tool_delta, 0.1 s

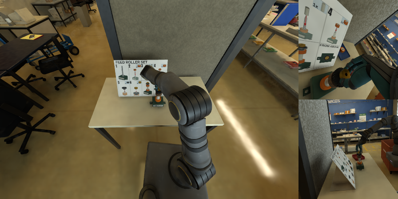R 73 512 495, 0 100 0, 82 1 57, 22, tips 12 21 104, 20 55 105, 5 55 105. Base. Camera 1510, 0 79 61, 100 0 0

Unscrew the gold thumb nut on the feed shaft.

R499499499500500426485t501518495i499490497m501495498 B500500500
